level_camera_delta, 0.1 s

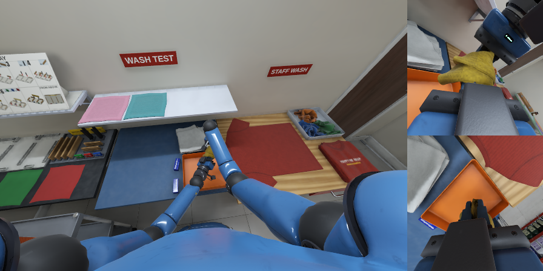R 76 762 485, 19 98 1, 89 -17 -41, 14. L 55 748 452, 42 4 91, 74 -60 -31, 11. Base. Head -6 52. Camera 1761, 0 79 62, 100 0 0

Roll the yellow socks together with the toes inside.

R498501498500500500494 L501498500500500500502 B500500500 E500500
